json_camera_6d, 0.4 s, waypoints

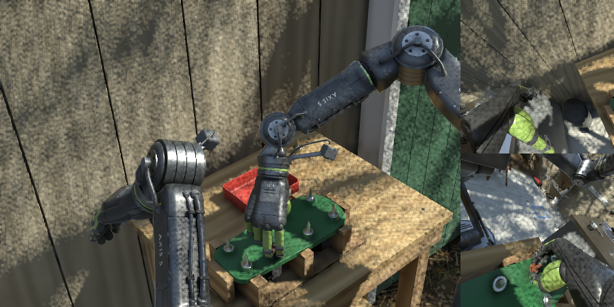R 90 177 1165, 7 81 58, -24 58 -78, 14, tips 16 34 123, 23 63 124, 6 62 124, -10 40 63, -21 39 57. L -140 138 951, 6 81 59, 85 27 -46, 96, tips 15 12 123, 21 -106 124, 4 -106 125, -13 -107 122, -28 -104 102. Base. Camera 918, -6 -81 -59
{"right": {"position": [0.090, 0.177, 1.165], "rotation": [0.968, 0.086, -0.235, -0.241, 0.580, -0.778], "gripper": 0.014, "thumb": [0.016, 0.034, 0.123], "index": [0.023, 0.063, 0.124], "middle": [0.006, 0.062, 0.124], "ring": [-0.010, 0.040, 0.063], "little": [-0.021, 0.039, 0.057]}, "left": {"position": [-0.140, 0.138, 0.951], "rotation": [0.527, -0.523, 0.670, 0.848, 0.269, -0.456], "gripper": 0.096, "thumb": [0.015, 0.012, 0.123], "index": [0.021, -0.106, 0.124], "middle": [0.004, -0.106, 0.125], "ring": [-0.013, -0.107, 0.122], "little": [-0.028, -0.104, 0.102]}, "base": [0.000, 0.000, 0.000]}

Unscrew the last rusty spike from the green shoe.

{"right": {"position": [0.091, 0.178, 1.163], "rotation": [0.920, -0.276, 0.277, 0.385, 0.516, -0.765], "gripper": 0.000, "thumb": [0.017, 0.055, 0.115], "index": [0.022, 0.052, 0.121], "middle": [0.006, 0.052, 0.121], "ring": [-0.009, 0.040, 0.059], "little": [-0.021, 0.040, 0.053]}, "left": {"position": [-0.140, 0.138, 0.951], "rotation": [0.526, -0.524, 0.670, 0.848, 0.270, -0.456], "gripper": 0.096, "thumb": [0.015, 0.012, 0.123], "index": [0.021, -0.106, 0.124], "middle": [0.004, -0.106, 0.125], "ring": [-0.013, -0.107, 0.122], "little": [-0.028, -0.104, 0.102]}, "base": [0.000, 0.000, 0.000]}
